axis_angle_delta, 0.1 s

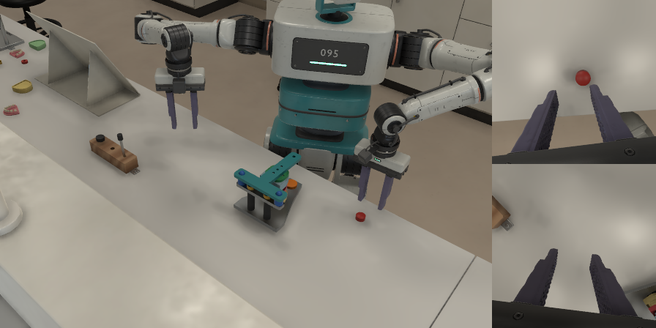R 289 -381 179, 1 2 -100, -20 98 1, 47. L 391 160 75, -1 1 -100, -44 -90 0, 47. Base. Camera 1404 4 966, -77 -14 -62, -19 98 1

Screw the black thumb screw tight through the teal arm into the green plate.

right position: -0.6 -5.3 -0.5; rotation: -0.16 0.07 0.98 3.1
left position: 0.0 -1.8 -2.5; rotation: -0.15 -0.10 -0.98 3.3
base: 0.0 0.0 0.0
